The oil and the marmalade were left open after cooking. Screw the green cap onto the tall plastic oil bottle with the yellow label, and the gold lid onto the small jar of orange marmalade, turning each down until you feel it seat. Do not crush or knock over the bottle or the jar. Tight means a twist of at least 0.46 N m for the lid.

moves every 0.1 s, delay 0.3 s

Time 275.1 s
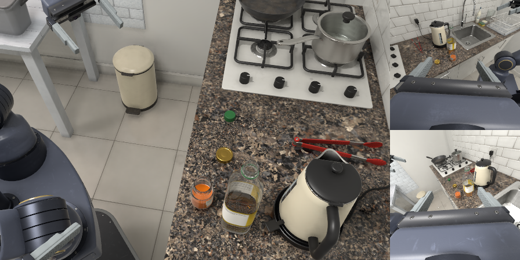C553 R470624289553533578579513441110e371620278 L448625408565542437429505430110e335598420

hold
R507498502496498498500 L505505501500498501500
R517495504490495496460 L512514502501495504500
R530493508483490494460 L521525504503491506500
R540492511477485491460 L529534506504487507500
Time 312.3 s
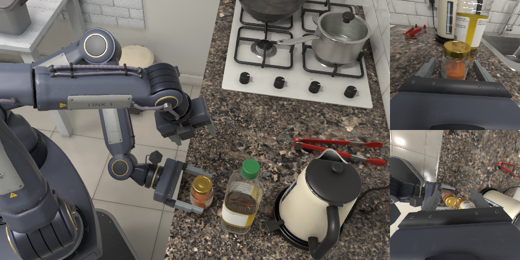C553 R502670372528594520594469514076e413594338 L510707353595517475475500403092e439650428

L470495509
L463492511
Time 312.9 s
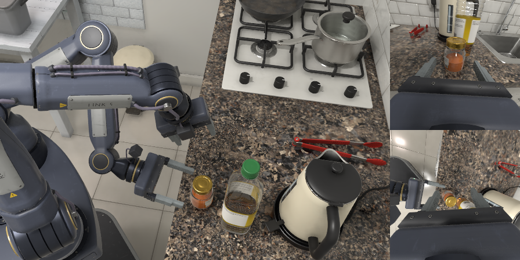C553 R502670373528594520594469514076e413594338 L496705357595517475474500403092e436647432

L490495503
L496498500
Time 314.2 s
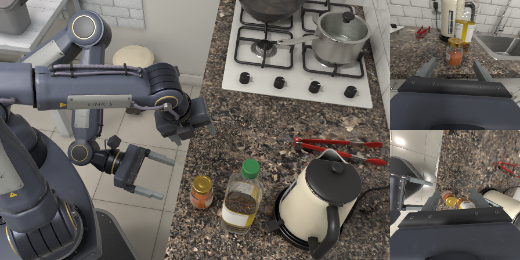C553 R502670373528594520594469514076e413593338 L485701360595517475475500403092e433642435

hold
hold
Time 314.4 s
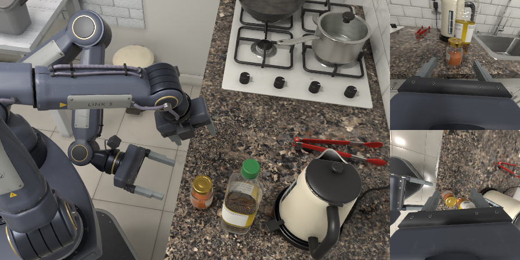C553 R502670373528594520594469514076e413593338 L485701360595517475475500403092e433642435

hold
hold
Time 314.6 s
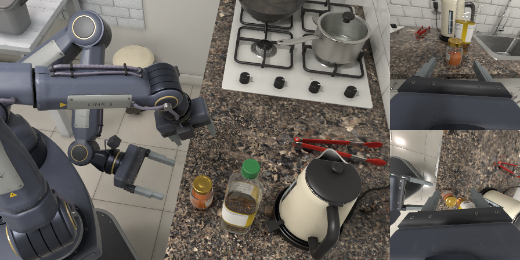C553 R502670373528594520594469514076e413593338 L485701360595517475475500403092e433642435

hold
hold
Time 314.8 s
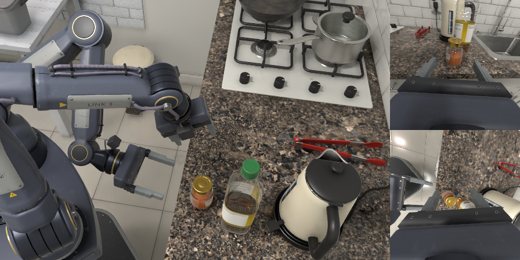C553 R502670373528594520594469514076e413593338 L485701360595517475475500403092e433642435

done
